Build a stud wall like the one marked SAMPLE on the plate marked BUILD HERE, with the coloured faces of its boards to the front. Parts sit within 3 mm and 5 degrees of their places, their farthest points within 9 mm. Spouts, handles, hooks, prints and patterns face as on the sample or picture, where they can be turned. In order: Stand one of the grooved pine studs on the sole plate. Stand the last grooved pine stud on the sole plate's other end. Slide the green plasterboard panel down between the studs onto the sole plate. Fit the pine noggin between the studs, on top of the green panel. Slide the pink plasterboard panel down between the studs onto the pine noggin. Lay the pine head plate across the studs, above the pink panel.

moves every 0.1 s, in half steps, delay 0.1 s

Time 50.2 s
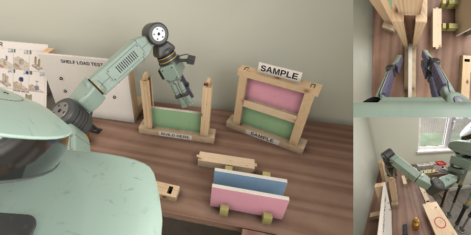C537 R507627449543590488477498403050e421616403

R493428466494502494500
R492452456492502495500e479470485
R490488442491502494500e453492482
R489518432490500492500
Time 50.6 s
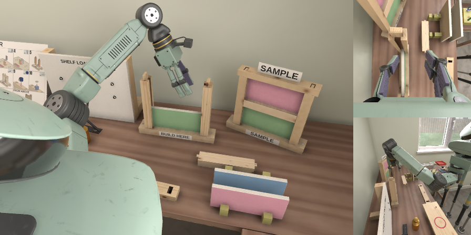C537 R505613441546587483476494403064e421608401

R493548424489500490500
R504566422490502492500
R521576428490504492500
R540572440491502494500
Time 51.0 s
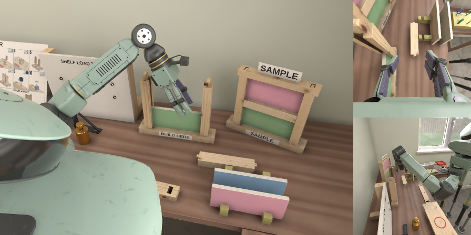C537 R505623425551583478475490404064e408616398

R564566451492502495500
R583552463
R596538476
R600528483
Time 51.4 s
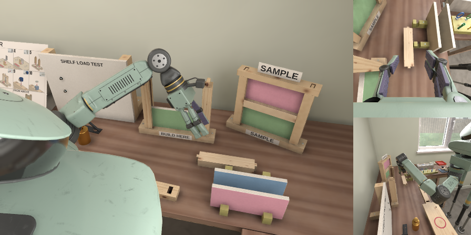C537 R519636416553581474473486405064e410625400

R603526484506498501500
R602528482510498505500
R591532477515496509500
R576538472517496513500
